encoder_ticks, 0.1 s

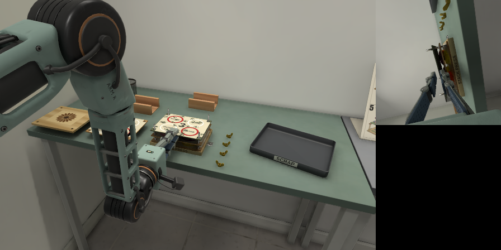R joints 10 65 2 115 -16 -89 -92, 681 -22 63, 99 11 0, 0 0 -100, 14. Torso joints 301. Base. Camera 118 -325 478, 79 35 -51, 42 -91 1
2162,2788,2070,3352,1871,1034,1003,14,301,0,0,2048

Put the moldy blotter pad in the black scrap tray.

2161,2789,2070,3346,1872,1039,1004,14,301,0,0,2048
